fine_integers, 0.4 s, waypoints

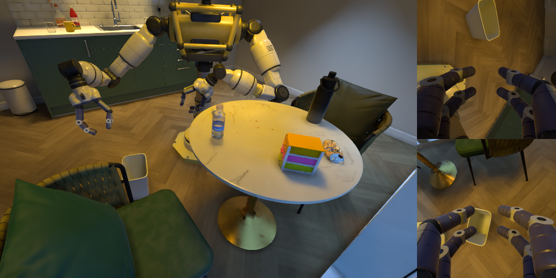R 685 -600 652, 31 34 -89, 49 -86 -16, 55, tips 29 -40 234, 29 41 235, -29 40 235, -29 -41 235. L 333 -122 635, -5 -64 -77, -7 -76 64, 55, tips 29 40 235, 29 -40 235, -29 -40 235, -29 40 235. Camera 1674 -49 1293, -81 6 -58, 4 100 4
68539,-60022,65223,-27371,-6692,-5758,5534,2948,-4042,23438,2948,4053,23474,-2948,4049,23455,-2948,-4059,23456,33302,-12223,63453,24418,-1135,-320,5478,2948,4034,23450,2948,-4004,23481,-2948,-4005,23481,-2948,4003,23483

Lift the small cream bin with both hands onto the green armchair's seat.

71144,-63890,59073,-28922,-5347,-4932,5590,2948,-4040,23433,2948,4053,23491,-2948,4122,23491,-2948,-4033,23491,33485,-21252,52300,24745,2613,-921,5489,2948,4033,23456,2948,-4044,23490,-2948,-4043,23490,-2948,4041,23492
